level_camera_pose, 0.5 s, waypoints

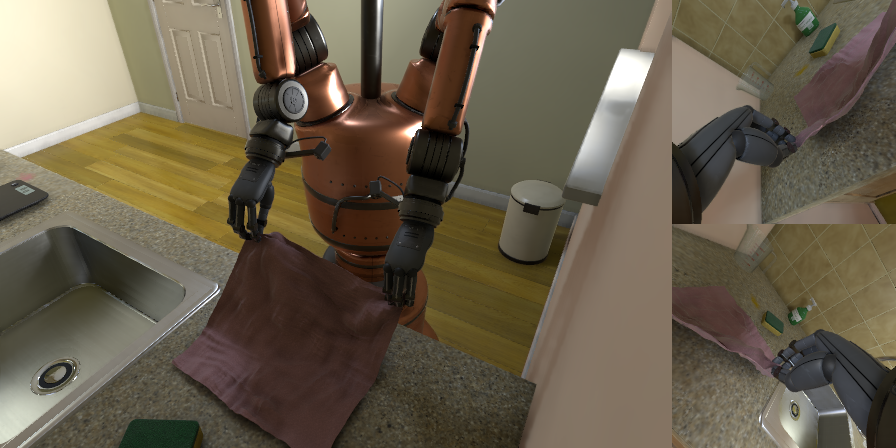R -141 409 557, -6 99 -13, -41 -14 -90, 0, tips 13 37 102, 18 48 105, 3 48 104, -10 45 102. L 74 462 459, -5 99 -11, 38 12 92, 0, tips 13 -36 103, 17 -47 105, 4 -44 103, -11 -42 103. Camera 569, -2 58 81, 100 3 0
R465602389494599487459486410000t500500500i500500500m500500500r500500500 L519615365495599489538512592000t500500500i500500500m500500500r500500500

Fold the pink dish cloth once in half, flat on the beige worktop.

R465582389492598481464479409000t502512494i499491497m500498499 L519587362493598481535521591000t502482491i500515494m500504499
